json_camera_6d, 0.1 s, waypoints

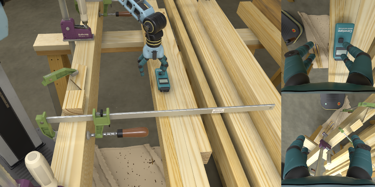R -381 -69 451, -1 71 71, 65 -54 54, 112, tips 19 -66 131, 19 66 131, -19 66 131, -19 -66 131. L 51 -101 1002, 0 70 71, 100 -5 6, 71, tips 19 44 131, 19 -44 131, -19 -44 131, -19 44 131. Camera 1515, 1 -71 -71
{"right": {"position": [-0.381, -0.069, 0.451], "rotation": [-0.762, -0.463, 0.453, 0.647, -0.537, 0.541], "gripper": 0.112, "thumb": [0.019, -0.066, 0.131], "index": [0.019, 0.066, 0.131], "middle": [-0.019, 0.066, 0.131], "ring": [-0.019, -0.066, 0.131]}, "left": {"position": [0.051, -0.101, 1.002], "rotation": [-0.079, -0.708, 0.702, 0.997, -0.054, 0.058], "gripper": 0.071, "thumb": [0.019, 0.044, 0.131], "index": [0.019, -0.044, 0.131], "middle": [-0.019, -0.044, 0.131], "ring": [-0.019, 0.044, 0.131]}}

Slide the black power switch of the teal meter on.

{"right": {"position": [-0.381, -0.068, 0.450], "rotation": [-0.762, -0.462, 0.453, 0.647, -0.537, 0.541], "gripper": 0.112, "thumb": [0.019, -0.066, 0.131], "index": [0.019, 0.066, 0.131], "middle": [-0.019, 0.066, 0.131], "ring": [-0.019, -0.066, 0.131]}, "left": {"position": [0.046, -0.085, 1.018], "rotation": [-0.076, -0.707, 0.703, 0.997, -0.047, 0.061], "gripper": 0.072, "thumb": [0.019, 0.044, 0.131], "index": [0.019, -0.044, 0.131], "middle": [-0.019, -0.044, 0.131], "ring": [-0.019, 0.044, 0.131]}}
